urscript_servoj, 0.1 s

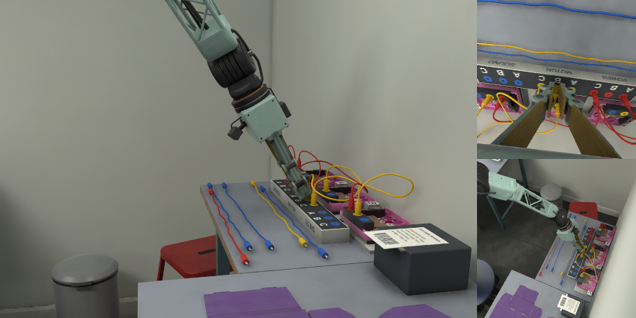R joints -32 46 93 -46 22 72, 915 441 61, 49 0 -87, 1 100 0, 10. Torso joints 36. Base. Camera 550 -659 385, 19 96 -21, 98 -19 0
servoj([-0.5523, 0.8071, 1.6187, -0.7994, 0.3757, 1.2603])
rq_move(241)
set_torso([0.036])
set_base([0.000, 0.000, 0.0000])

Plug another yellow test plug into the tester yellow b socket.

servoj([-0.5499, 0.8037, 1.6280, -0.8197, 0.3620, 1.2817])
rq_move(226)
set_base([0.000, 0.000, 0.0001])
